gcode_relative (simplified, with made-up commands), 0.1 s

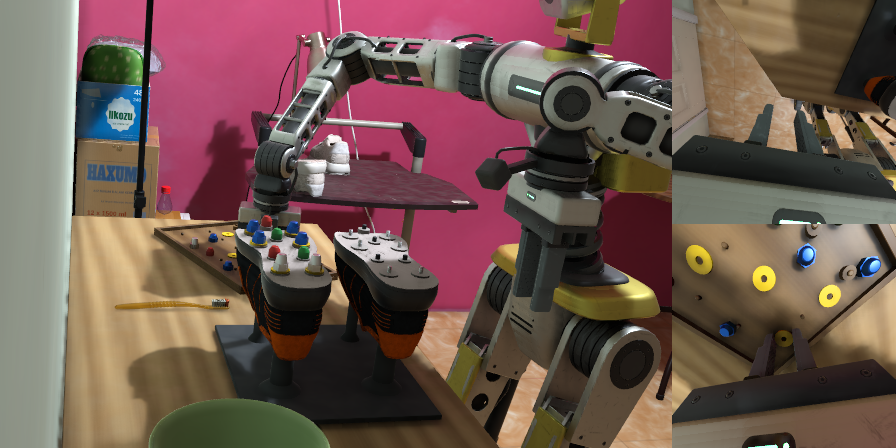R 373 -352 806, 0 0 -100, -93 36 0, 24. L 330 359 1047, 0 0 -100, -14 -99 0, 30. Base. Camera 892 1043 1350, -41 -87 -28, -91 39 12

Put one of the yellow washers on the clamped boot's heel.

T1 G91 G1 X-0.3 Y9.7 Z18.3 A-0.1 B0.1 C3.5 S22.1
